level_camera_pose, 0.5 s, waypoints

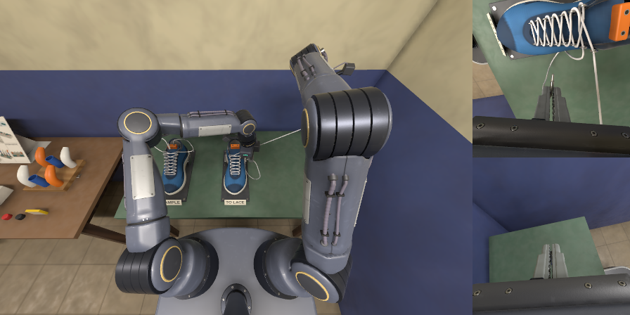R 337 374 457, 63 77 -9, -14 0 -99, 3. L 69 591 420, 18 98 1, 25 -5 97, 4. Base. Head 0 54. Camera 802, 0 81 59, 100 0 0
R584594364563577491486500401003 L517648355518598501525495597004 B500500500 E500500

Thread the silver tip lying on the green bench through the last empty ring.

R584593364563577491486500401000 L501649371528595489523504597000
